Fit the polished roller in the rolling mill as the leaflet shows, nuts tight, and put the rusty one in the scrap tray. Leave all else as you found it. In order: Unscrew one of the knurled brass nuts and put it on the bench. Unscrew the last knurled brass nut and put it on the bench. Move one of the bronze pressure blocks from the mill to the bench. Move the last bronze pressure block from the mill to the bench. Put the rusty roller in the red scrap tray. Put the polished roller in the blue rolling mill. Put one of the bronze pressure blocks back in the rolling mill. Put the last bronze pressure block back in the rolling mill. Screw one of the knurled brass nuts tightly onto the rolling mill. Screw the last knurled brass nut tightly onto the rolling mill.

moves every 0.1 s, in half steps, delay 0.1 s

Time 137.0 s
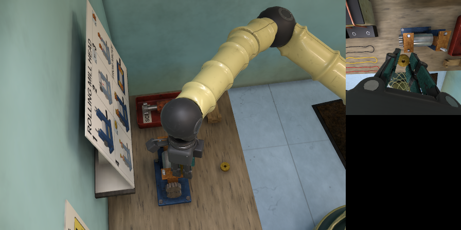C557 R496724359501600499517501599025e566695455

R446502510501452502500
R458512507501464502500
R472518507499476503500
R486520503499488503500
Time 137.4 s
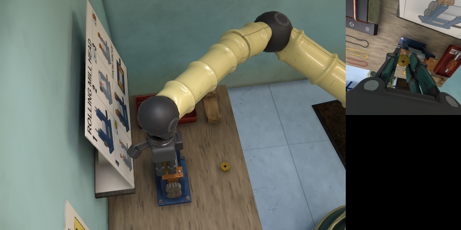C557 R485726362501600499485501599025e563695450

R496516500501496502500
R501508497
hold
hold
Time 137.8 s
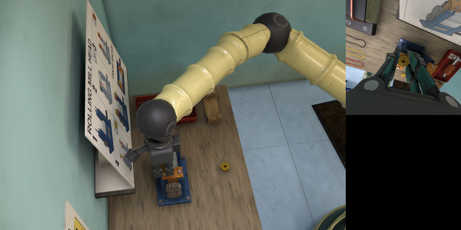C557 R484729362500600500482500598025e562696450

hold
R502500499
R502502499
R503504498
R503506496
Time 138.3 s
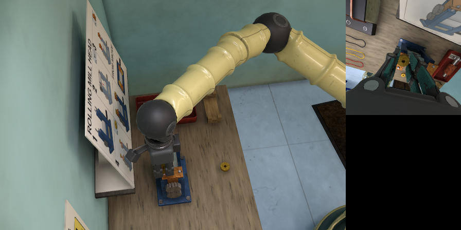C557 R484729362500600500482500598025e562696450

R501508497
R500508500
R500508500e497512504
R502508499
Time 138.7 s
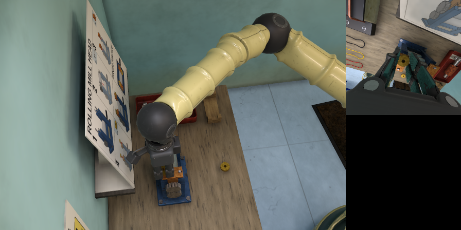C557 R484731362500600500482500598025e562697450

R502508499
R502508499
R502506499
hold
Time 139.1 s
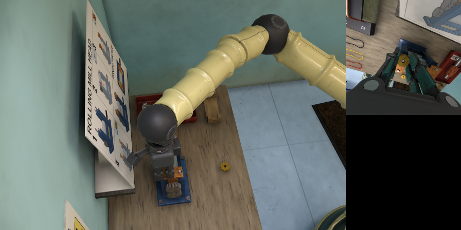C557 R484733362500600500482500598025e562698451

R502502499
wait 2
R502502499499542498500
R502502499499584498500
R502502499500600500500e503494501
